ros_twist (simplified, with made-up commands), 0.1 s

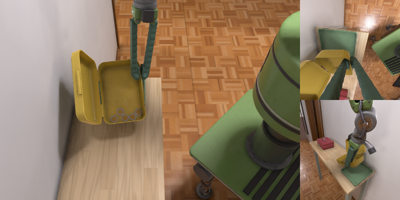R 481 349 943, -17 29 -94, -53 -83 -17, 2. Camera 9 771 1630, 43 -42 -80, -71 -71 0

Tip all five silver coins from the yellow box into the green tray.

twist: {linear: {x: 0.141, y: -0.161, z: 0.067}, angular: {x: -0.32, y: -0.37, z: -0.16}}
gripper: {position: 0.000}
